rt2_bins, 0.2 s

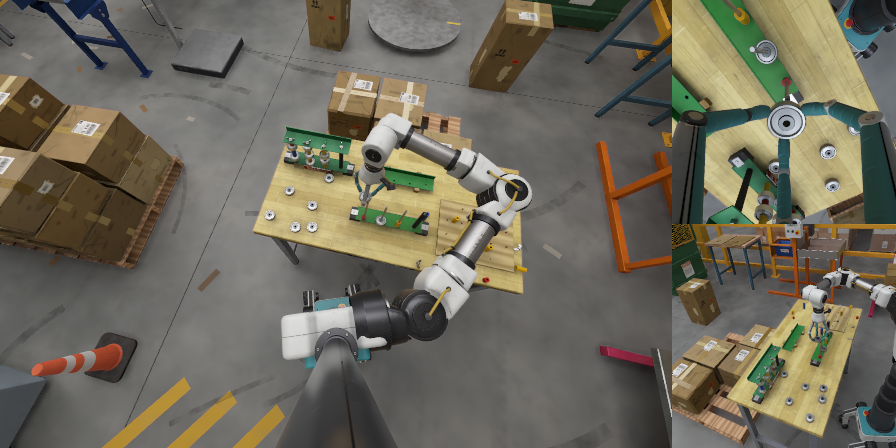R 461 -185 215, 1 0 -100, -9 100 0, 42, tips 0 -24 199, 25 15 199, -24 14 199. Base. Camera 44 -15 1044, 36 -4 -93, -13 -99 0

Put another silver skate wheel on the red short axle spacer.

0 122 126 126 128 128 128 215 128 128 128 128 128 128 128 128 128 128 128 128
